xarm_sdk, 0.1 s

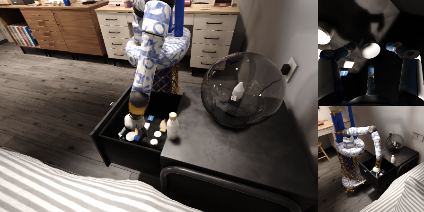R 485 62 71, -1 -30 -95, 0 -95 30, 80, tips 0 -48 147, 42 24 147, -42 24 147. Camera 889 367 668, -70 -27 -66, -32 95 -5
arm.set_servo_cartesian([485.4, 62.1, 71.4, 162.4, 0.6, -0.4])
arm.set_gripper_position(478)
arm.move_thumb(0.0, -48.1, 146.8)
arm.move_index(41.5, 23.8, 146.7)
arm.move_middle(-41.6, 23.8, 146.7)

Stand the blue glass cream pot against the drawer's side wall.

arm.set_servo_cartesian([486.5, 58.0, 51.5, 162.4, 0.5, -0.4])
arm.set_gripper_position(483)
arm.move_thumb(0.0, -48.3, 146.8)
arm.move_index(42.1, 24.0, 146.8)
arm.move_middle(-42.1, 24.0, 146.8)
